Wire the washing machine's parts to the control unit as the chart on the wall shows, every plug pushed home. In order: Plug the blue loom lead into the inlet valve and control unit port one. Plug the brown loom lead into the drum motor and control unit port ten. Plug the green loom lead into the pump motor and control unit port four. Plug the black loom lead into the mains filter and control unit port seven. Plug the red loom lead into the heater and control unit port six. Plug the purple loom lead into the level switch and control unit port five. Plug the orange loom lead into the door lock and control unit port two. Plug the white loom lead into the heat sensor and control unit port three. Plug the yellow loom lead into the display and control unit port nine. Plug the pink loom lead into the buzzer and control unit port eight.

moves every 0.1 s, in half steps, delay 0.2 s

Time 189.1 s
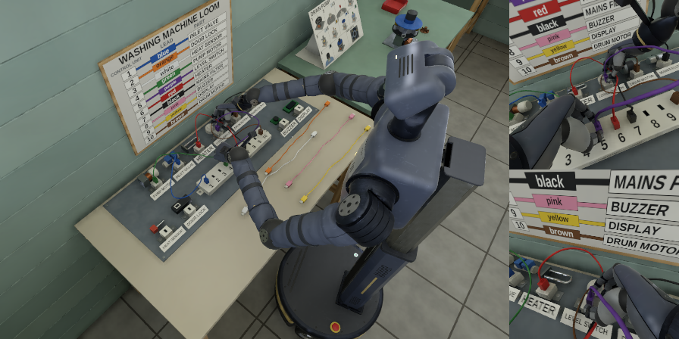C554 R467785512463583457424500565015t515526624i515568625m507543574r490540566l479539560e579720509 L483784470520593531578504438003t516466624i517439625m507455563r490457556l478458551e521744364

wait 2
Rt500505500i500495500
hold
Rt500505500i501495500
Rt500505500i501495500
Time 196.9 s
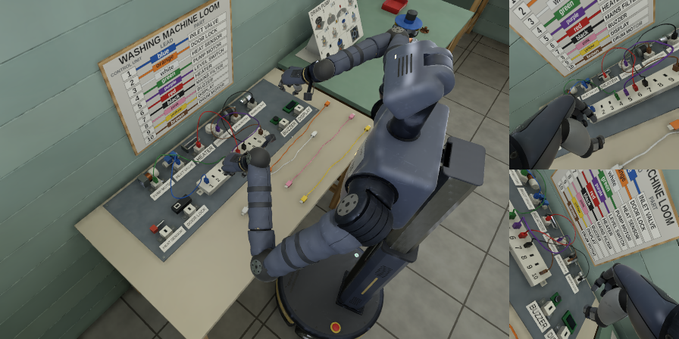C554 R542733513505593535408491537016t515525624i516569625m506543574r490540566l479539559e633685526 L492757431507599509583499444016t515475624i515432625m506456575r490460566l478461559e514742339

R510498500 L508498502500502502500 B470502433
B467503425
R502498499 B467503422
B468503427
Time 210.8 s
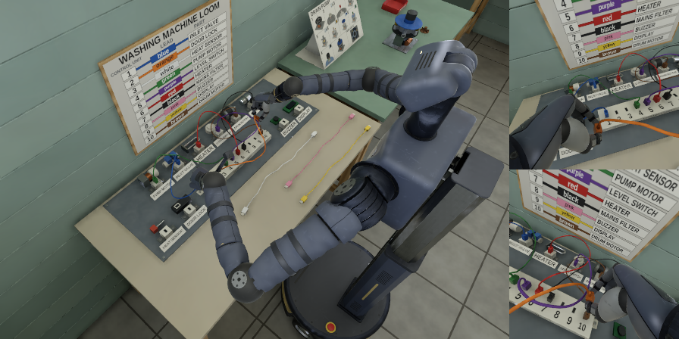C554 R509760501482597482424498565005t515533624i516560625m506545563r489542556l478542550e616716510 L467760422526592530583495444005t511468624i516440626m507455562r490456556l478458551e499714317

R449506420493500504500e443518464 L466506463507500496500
R447510419493500504500e442518457 L465508465509500496500
R445512421493502504500e443518453 L465510467510500494500
R445516423492502506500e446518450 L462514468510500492500
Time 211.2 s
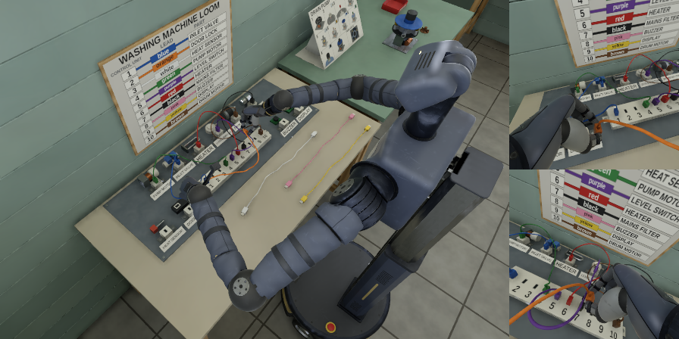C554 R498761483479595478424498565005t515533624i516560625m506545563r489542556l478542550e604720503 L459762414530589535583494444005t511468624i516440626m507455562r490456556l478458551e500710311

R444522427490500508500e451520447 L461520472512500493500t503489498
R440528432490500508500e452518443 L460526478514500493500
R441536438490500508500e454516442 L461534484513502491500
R441546453489502510500e460514443 L461546493513502491500
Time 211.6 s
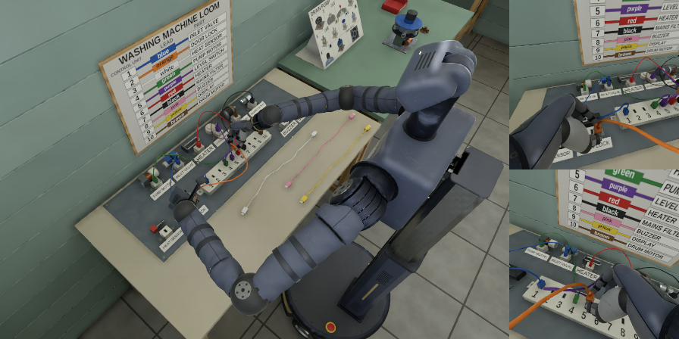C554 R485765466475593472425500566005t515533624i516560625m506545563r489542556l478542550e592724492 L451765407535584542582495443005t511468624i516440626m507455562r490456556l478458551e501710310

R446552468490502508500e468512445 L463550501512500493500t503487496i501512496
R461544484492500506500e475506459 L473542508509500496500t504485495i502514495l501500500
R476530496e482498479 L485528511504500499500t503484495i502516494
R491514502e491496494 L494514507t504482494i503518493
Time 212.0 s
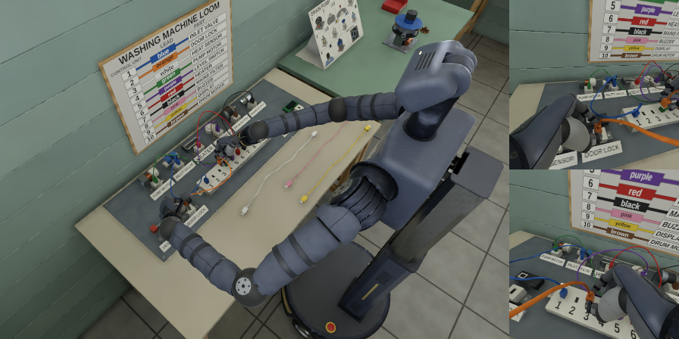C554 R472774454470589465425501566005t515533624i516560625m506545563r489542556l478542550e583727479 L443774405541577550581495442005t512468625i516440626m507455562r490456556l478458551e502719317

L500504502500500500500t503484495i502516494
Lt503490497i502510497
hold
hold
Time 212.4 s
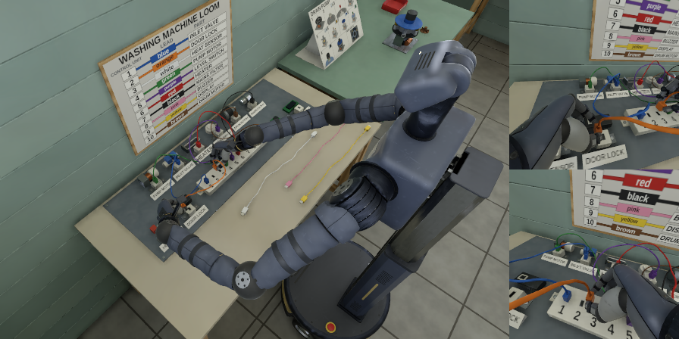C554 R469778454469588464425501566005t515533624i516560625m506545563r489542556l478542550e580727477 L440778407541575552581495442005t512468625i516441626m507455562r490456556l478458551e502722322

Li501510497
hold
R499502498 L503500503
R495504495e493492496 L507502506498500500500
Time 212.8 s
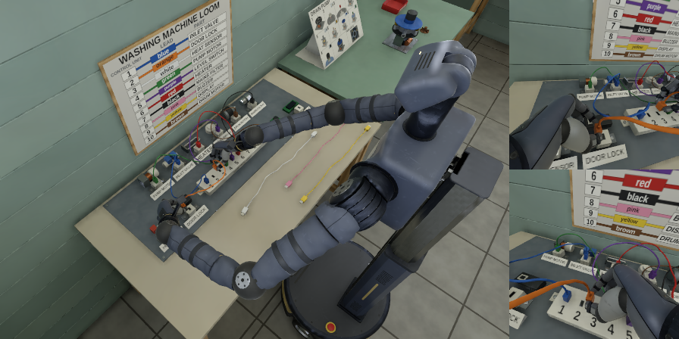C554 R469778454468588464425500566005t515533624i516560625m506545563r489542556l478542550e580727477 L440778407541575552581495442005t512468624i516440626m507455562r490456556l478458551e502722322

R490506489e487488493 L510504509
R487506485e484490488 L511506513498498500500
R487512485e485492484 L511512513496496499500
R489512487500500502500e487492487 L510512511
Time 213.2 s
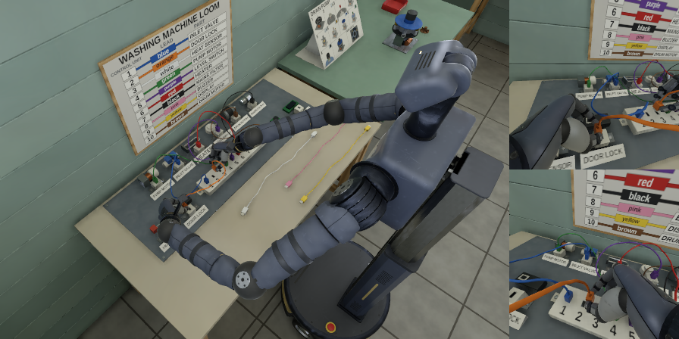C554 R468779453468588464425500566005t515533624i516560625m506545563r489542556l478542550e579725476 L442778408541575551581495442005t512468624i516440626m507455562r490456556l478458551e502722322

R494512492e491492494 L506512508
R497510495e493494496 L505510505
R500506500e496494499 L503506503
hold
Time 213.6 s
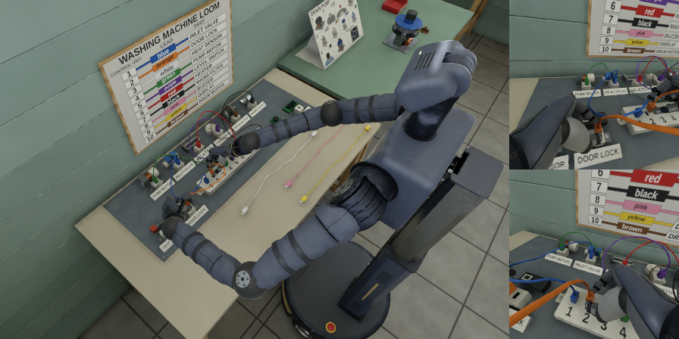C554 R465782450468587464425500566005t515533624i516560625m506545563r489542556l478542550e576724473 L443781410541576550582493444005t512468624i516440626m507455562r490456556l478458551e502723322

L500500500
R500500500 L500500500
hold
hold
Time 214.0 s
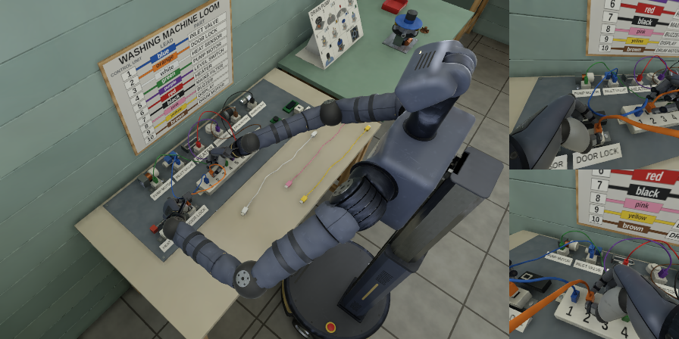C554 R465782450468587464425500566005t515533624i516560625m506545563r489542556l478542550e575723473 L444782411541576550582493444005t512468624i516440626m507455562r490456556l478458551e502724323

L500500500498500500500
hold
L500498500
hold
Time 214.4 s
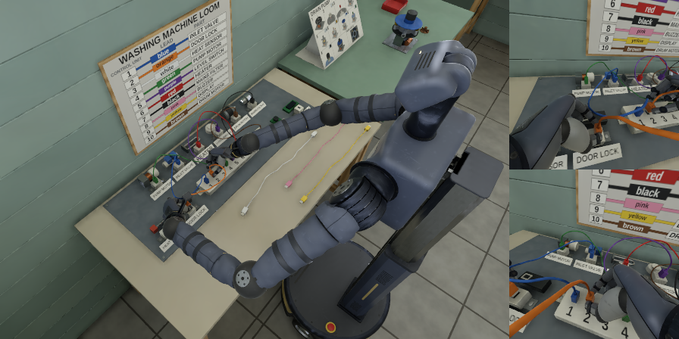C554 R465783450468587464425500566005t515533624i516560625m506545563r489542556l478542550e575723473 L444782411541576550582493444005t512468624i516440626m507455562r490456556l478458551e502723323

hold
R502502500t502523492i504479492r500501500 L502502500501500502500t504488497i502512496
R502504499t503528489i505474488e499494504 L502504500502500507500t504485496i502514495
R502506499t503528488i504473487e497492505 L502506500
R500506502502500500500t504528488i504472487e496492501 L500508500
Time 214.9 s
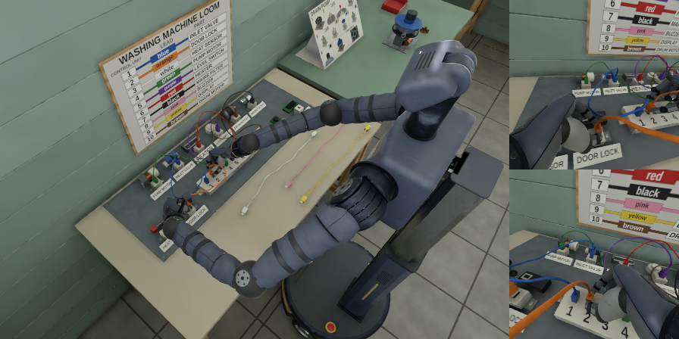C554 R465783450468587464425500566004t515533624i516560625m506545563r490542556l478542550e575723473 L444782411541577550582493444005t512468624i516440626m507455562r490456556l478458551e502723323

R501508502e500498500 L500508500i502514495
R503508503e501500502 L500508500
R505510505 L502508499
R505510505 L502508499t503482495i502517494
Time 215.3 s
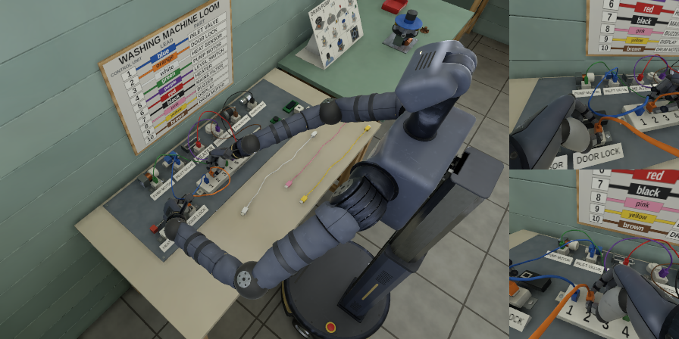C554 R465784449467587464425499566004t514534624i516560625m506545563r490543556l478542550e575721473 L444783411539577551582496444005t513468625i516441626m507455562r490456556l478458551e503724323

R505512505 L502510500t504479493i503520492
R505514505 L502514500t504476492i504522491
R505514505 L502514499t504474490i504525489
R505514505 L502512500t503471488i498526487
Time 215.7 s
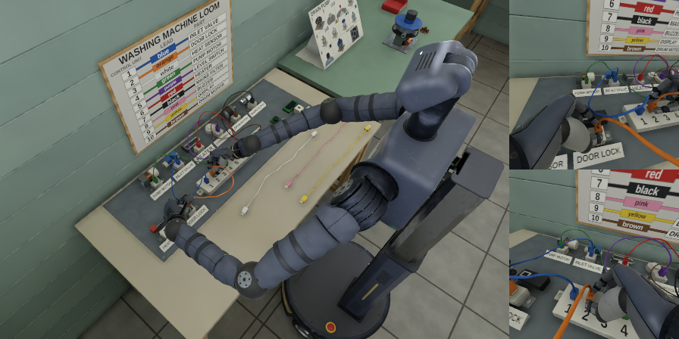C554 R466784450467587464425499566004t516534624i516560625m506545563r490543556l478542550e575722474 L444784411539577551583496444005t514468625i516441626m507455562r490456556l478458551e503725323

R503514503 Lt502469487i495525487
Li501528486
hold
hold
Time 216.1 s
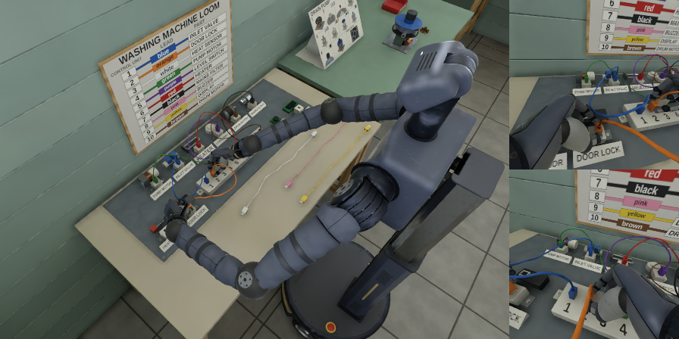C554 R467785450467587464425498566004t516534624i516560625m506545563r490543556l478542550e576722474 L444784410538577551583496444004t513468624i518442626m506455562r490456556l478458551e503725323

hold
hold
hold
hold
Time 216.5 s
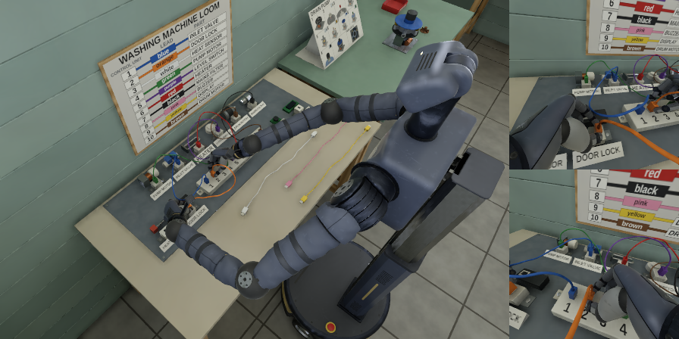C554 R467785450467587464425498566004t516534624i516560625m506545563r490543556l478542550e576722474 L444784410539577551583496444004t512468625i517442626m506455562r490456556l478458551e503725323

hold
hold
hold
R501514502503498497500 L500512502
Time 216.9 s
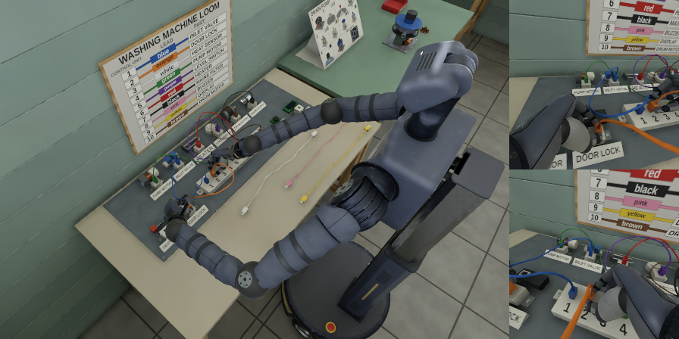C554 R467785450467587464425498566004t516534624i516560625m506545563r490543556l478542550e576722474 L444784411539577551583496444004t512468625i517442626m506455562r490456556l478458551e503725323

R501512502506496493500 L498512501
R501512502506496491500 L498516500
R499512504506496493500 L500518500
R501516504503498495500 L502520500
R503520503 L502522500
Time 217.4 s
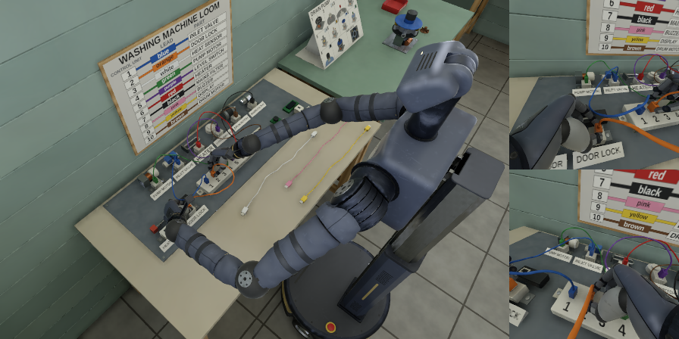C554 R467785450470589466423498564004t516534624i516560625m506545563r490543556l478542550e575721474 L444784411539577551583496444004t513468625i517442625m506455562r490456556l478458551e503726323

R503522503501500496500 L502524500
R503524503 L504528501
R503528503 L504530499
R503530503 L502526499
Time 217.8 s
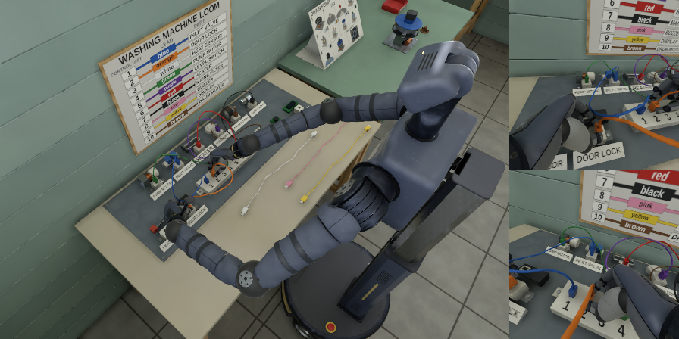C554 R467785450471589466422498563004t517534624i516560625m506545563r490543556l478542550e574721473 L444785410538577552583497444004t514468625i517442625m506455562r490456556l478458551e503726324

R505530503
R505526503
hold
hold
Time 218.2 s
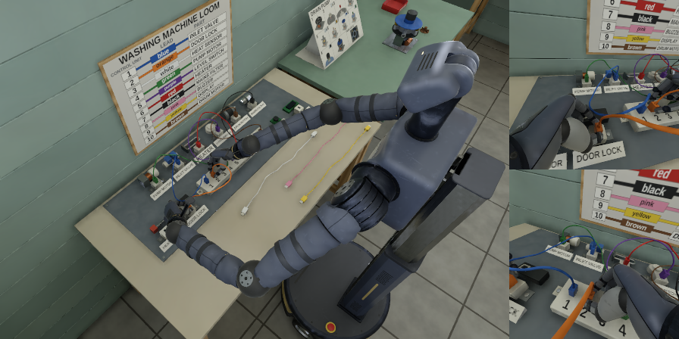C554 R467786450471589466422498563003t518534624i515561625m506545563r490543556l478542550e574721472 L444786410538577552583497444004t514468625i517442626m506455562r490456556l478458551e504727324

hold
hold
hold
hold
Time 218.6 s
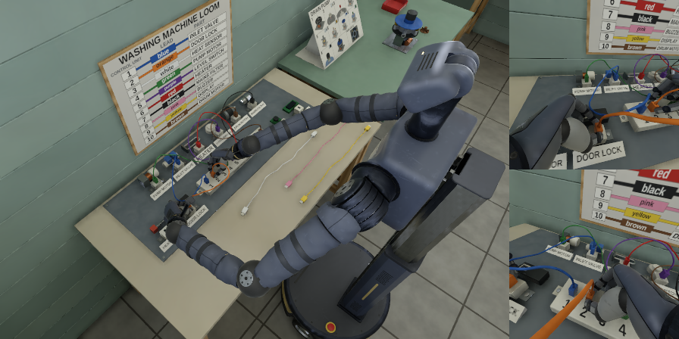C554 R467786450470589466422498563003t518535624i515561625m506545563r490543556l478542550e574722472 L444786410538577552583497444004t514468625i517442626m506455562r490456556l478458551e504727324

R503518503 L504518499498500500500i504528487
R503510503500500498500t500519493i504479492m500500502r500499502l500499501 L502510500t503478492i502520492m500500502r500501502l500501501
R502506500500500500500t498503498i501495497m500500505r500498506l501499503 L502508500500500500500t502494498i500504498m500501507r500502506l500501503
R502504500t497492500i499506499m500498508l501498507 L500504500t501506500i498492500m500500507r500504507l501502507
R502502500t497491501i498507500m500499508r500499507l501499505 Lt501507500i498490500m500501508r500502507l501501504
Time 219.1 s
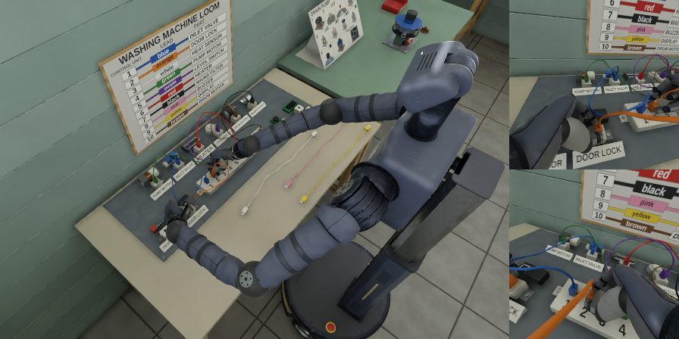C554 R467786450470589466422498563004t518534624i516561626m506545563r490543556l478542551e575722473 L444786411538576552583497444004t514468624i517441626m506455563r490457556l478459551e504727324

Rt497490501i498507501 L500502500t501507500i498491500r500501505
R500498500t499496500i499503500r500499503l500500502 L502498500i500496500m500501504r500500502l500500502
R502496500m500500502l500500502 L500496498t500501500r500500501
R505484505t500501500r500500501l500500502 L496490493i500501500
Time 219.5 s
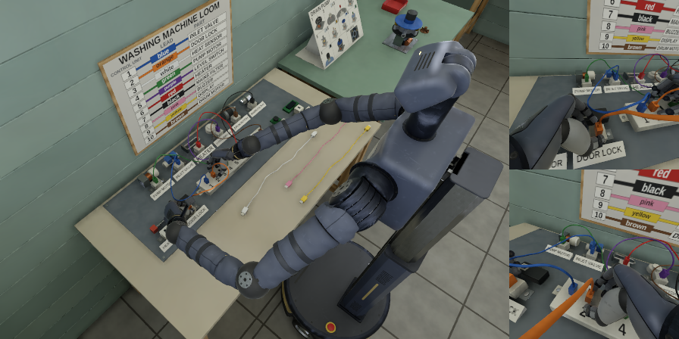C554 R467787450471590466422498563015t515526625i515568625m506543572r490541565l479540557e575722474 L444786410538576552583497444015t515474624i515432626m507457573r490460565l479460557e504727323

R509468513i500499500 L489480487t500499500l500500501
R518444521e519478550 L483464477
R528424527l501499501e525468566 L475450465
R537414527e529464567 L473440460500502502500
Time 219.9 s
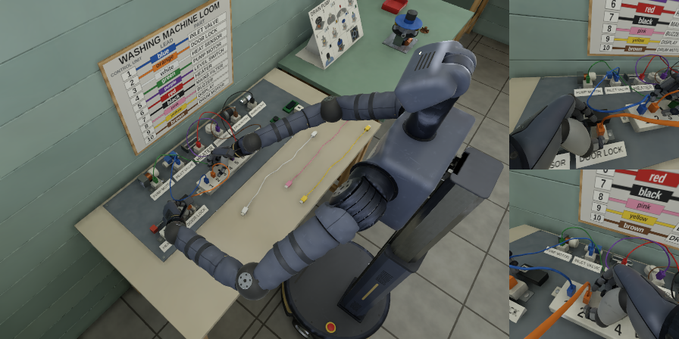C554 R468783452471590467422498563016t515525624i515569625m507543574r490540566l478540559e576721477 L443784409538576552583497444016t515475624i515431626m507457574r490460566l478460559e504725322

R542416522503500497500e529464560 L471436458
R555432503505500495500e529472550 L476436453495504503500
R569452480506498493500e529482540 L487442450493508504500
R578472457508498494500e526494527 L506452448492510506500
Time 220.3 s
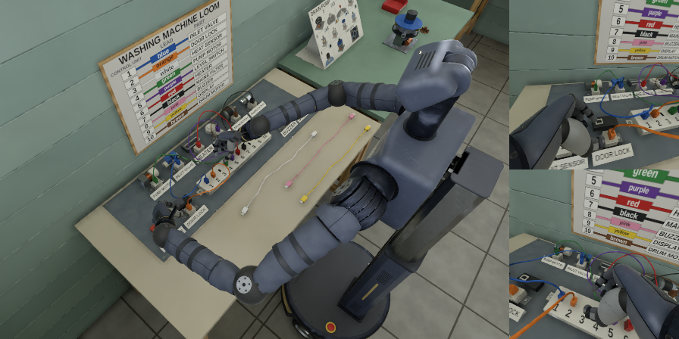C554 R475765457471590468423498563016t515525624i515568625m507543574r490540566l479539560e582714491 L437772401538577552582498443015t515475624i515432626m507457574r490460566l478460559e502719317

R584488448508500494500e522504518 L527464447492510506500
R591498456508500492500e526506519 L544478445492508508500
R594502475508500492500e533504524 L557488450492508508500
R595502506506500493500e549500535 L567494469490510506500
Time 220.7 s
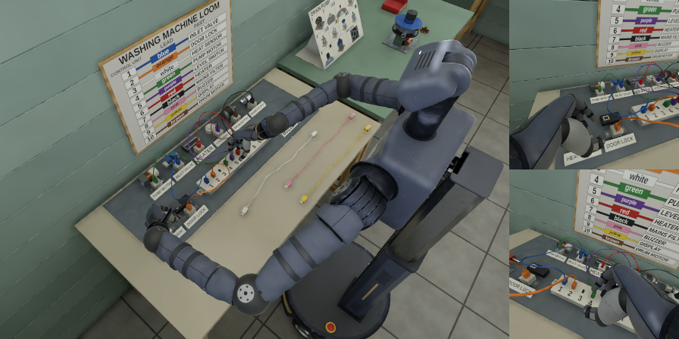C554 R492758450474593473422497563016t515525624i515568625m507543574r490540566l479539560e588712497 L438761389537582544579498438015t515475624i515432626m507457574r490460566l478460559e503709308

R594504535506500491500e563494544 L573496489490510506500
R589504557506498491500e573486548 L575498512490510508500
R583502567506498491500e579482548 L573500528490510506500
R580502571508500494500e584476545 L571500540492510506500
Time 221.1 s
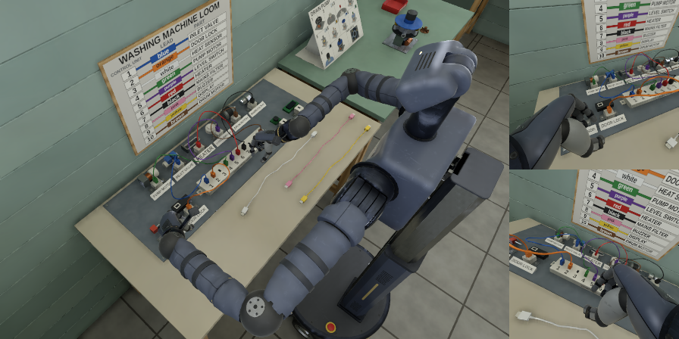C554 R512758451479595478422497563016t515525624i515568625m507543574r490540566l479539560e598712505 L451759381535587536575498433015t515475624i515432626m507457574r490460566l478460559e508695295

R577502572508500494500 L567500547492510508500
R573502571509500490500 L564500550487508509500
R571500571511500488500 L560500549485506511500
R566502567515500487500e563468519 L555502546482502514500
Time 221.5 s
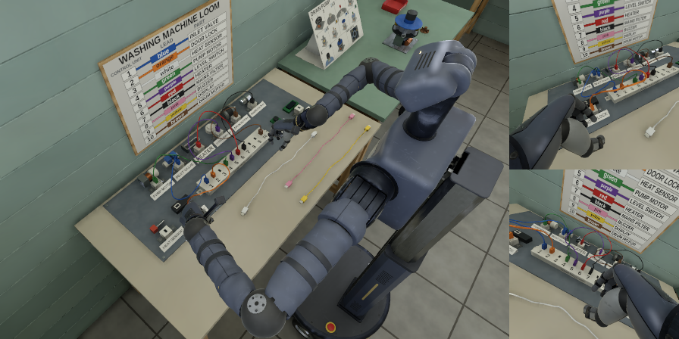C554 R530759467484597483422498563016t515525624i515568625m507543574r490540566l479539560e617707514 L467760389532591527569498428015t515475624i515432626m507457574r490460566l478460559e508689294

R561504562520500484500e546468513 L550502541477498519500
R557508555524500479500 L543504535474494523500
R553510552526500477500 L537506534474492524500
R550514549526500479500 L535510533472492524500
